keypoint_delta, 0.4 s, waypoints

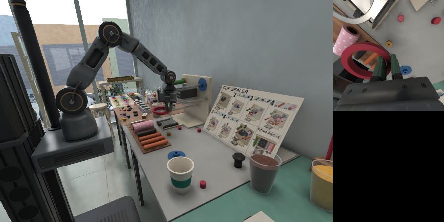R -5 284 877, -4 100 6, 98 5 -17, 15. Base. Camera 452, -2 32 95, 100 7 0

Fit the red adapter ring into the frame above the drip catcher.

R472482587518501509499500497
